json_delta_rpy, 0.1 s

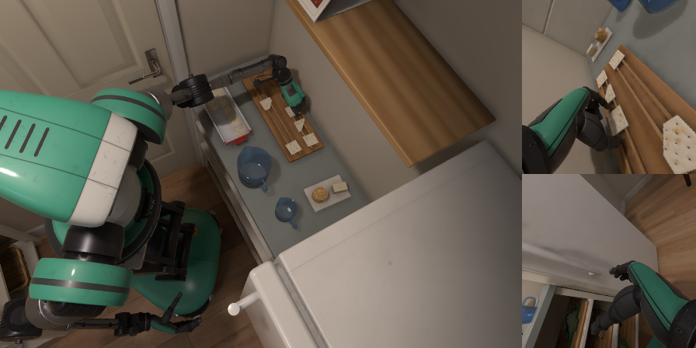R 186 -235 766, 68 73 -11, 66 -67 -36, 96, tips 15 -12 123, 21 106 124, 4 106 125, -13 107 122, -28 104 102. L 491 568 884, 24 16 -96, -56 83 0, 38, tips 15 -10 124, 15 -83 125, 6 -44 74, -10 -40 66, -22 -39 59. Base. Camera 348 -225 2089, 3 37 -93, 99 9 7

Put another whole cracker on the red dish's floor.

{"left": {"position": {"x": -0.1, "y": -0.3, "z": -3.6}, "grip": 0.32}}
